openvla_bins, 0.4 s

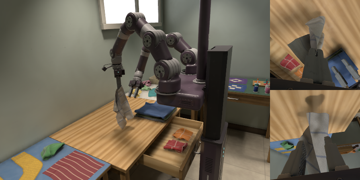R -21 45 1384, -27 90 -35, 88 9 -46, 37. L -108 -28 1230, 7 94 32, -12 -31 94, 2. Base. Camera 1485, -7 -94 -32

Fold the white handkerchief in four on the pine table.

128 128 128 128 128 128 100 126 127 131 125 80 113 10 128 128 128
